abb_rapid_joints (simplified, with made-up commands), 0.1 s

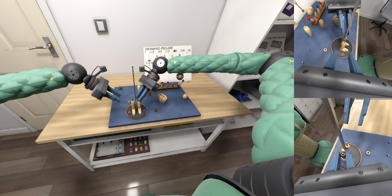R joints 100 59 -100 126 -50 56 -59, 565 -110 124, -27 66 -70, 93 37 0, 16. L joints 92 49 -89 128 -70 49 -26, 578 0 144, -9 -71 -70, -99 14 -1, 35. Torso joints 458. Camera 142 -26 486, 73 -22 -65, -29 -96 0
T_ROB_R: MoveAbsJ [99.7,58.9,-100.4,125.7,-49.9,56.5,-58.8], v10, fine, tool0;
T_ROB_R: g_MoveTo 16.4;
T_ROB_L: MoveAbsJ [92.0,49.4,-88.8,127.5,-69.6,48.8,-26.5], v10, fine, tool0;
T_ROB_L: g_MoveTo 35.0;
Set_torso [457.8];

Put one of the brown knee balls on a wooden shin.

T_ROB_R: MoveAbsJ [99.6,58.8,-100.7,125.8,-50.1,56.1,-59.0], v30, fine, tool0;
T_ROB_R: g_MoveTo 0.2;
